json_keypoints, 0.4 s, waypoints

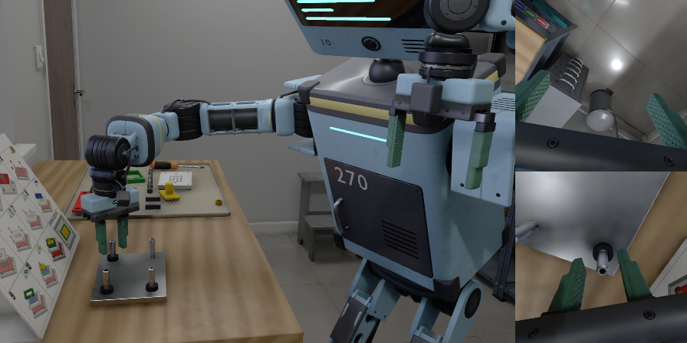R 554 -318 47, -1 0 -100, 98 18 -1, 37. L 332 277 338, 0 0 -100, 0 100 0, 110. Base. Camera 898 630 491, -59 -76 -26, -80 60 5
{"right": {"points": [555.7, -318.3, 167.5, 526.5, -322.8, 47.7, 582.4, -312.8, 47.2]}, "left": {"points": [331.8, 277.1, 457.5, 331.7, 342.1, 337.6, 331.7, 212.1, 337.5]}, "base": [0.0, 0.0, 0.000]}

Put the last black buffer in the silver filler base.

{"right": {"points": [522.0, -384.6, 201.4, 493.1, -388.1, 81.6, 549.4, -380.2, 81.3]}, "left": {"points": [331.5, 276.9, 457.6, 331.4, 342.0, 337.6, 331.4, 212.0, 337.6]}}
